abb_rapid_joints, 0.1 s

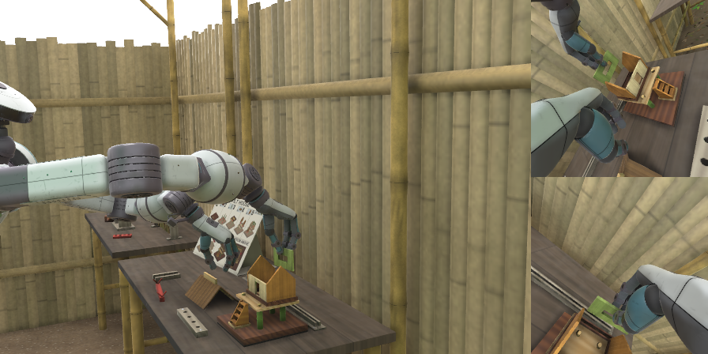R joints 126 29 -107 82 67 -53 49, 919 -59 236, 7 -9 -99, 96 26 4, 0, tips 21 47 152, 33 68 154, 9 68 154. L joints 89 38 -68 112 39 -82 41, 738 72 161, 8 19 -98, -93 37 0, 23, tips 21 -36 153, 34 -80 154, 9 -80 155. Torso joints 450. Base. Camera 535 -1655 672, 20 97 -13, 98 -21 -3
T_ROB_R: MoveAbsJ [125.8,28.6,-107.3,82.5,66.6,-52.7,49.0], vmax, fine, tool0;
T_ROB_R: g_MoveTo 0.0;
T_ROB_R: Set_thumb [21.4,47.2,152.4];
T_ROB_R: Set_index [33.4,67.6,154.4];
T_ROB_R: Set_middle [9.5,67.5,154.4];
T_ROB_L: MoveAbsJ [89.2,38.4,-68.0,112.4,38.5,-82.2,41.3], vmax, fine, tool0;
T_ROB_L: g_MoveTo 23.0;
T_ROB_L: Set_thumb [21.2,-36.3,153.0];
T_ROB_L: Set_index [34.0,-79.7,154.2];
T_ROB_L: Set_middle [8.9,-79.9,154.5];
Set_torso [449.5];
Set_base [0.0,0.0,0.0];

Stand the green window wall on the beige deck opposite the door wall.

T_ROB_R: MoveAbsJ [125.8,28.5,-107.3,82.4,66.6,-52.7,49.0], vmax, fine, tool0;
T_ROB_R: Set_thumb [24.4,72.7,142.3];
T_ROB_R: Set_index [31.0,55.3,149.0];
T_ROB_R: Set_middle [7.2,55.2,147.8];
T_ROB_L: MoveAbsJ [87.1,40.6,-65.8,113.5,37.2,-85.5,48.6], vmax, fine, tool0;
T_ROB_L: g_MoveTo 23.5;
T_ROB_L: Set_thumb [21.0,-36.1,153.0];
T_ROB_L: Set_index [34.0,-79.9,154.1];
T_ROB_L: Set_middle [8.9,-80.0,154.2];
Set_base [0.0,0.2,0.0];
